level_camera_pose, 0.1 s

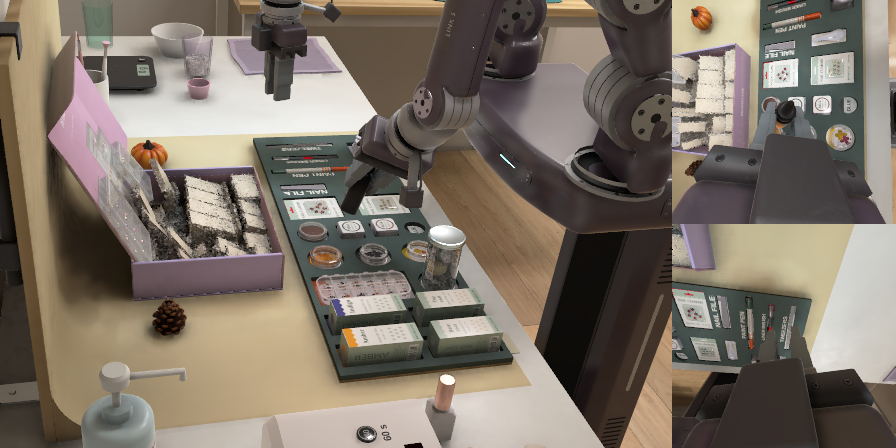R -52 545 1305, 0 100 0, -53 0 85, 20. L 87 558 1032, -36 79 50, 93 36 9, 24. Base. Camera 674, 5 52 85, 100 -9 0
R487636576500600500447500585020 L522639508464579550593536509024 B500500500

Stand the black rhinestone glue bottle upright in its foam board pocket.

L530641513485577562598520498021
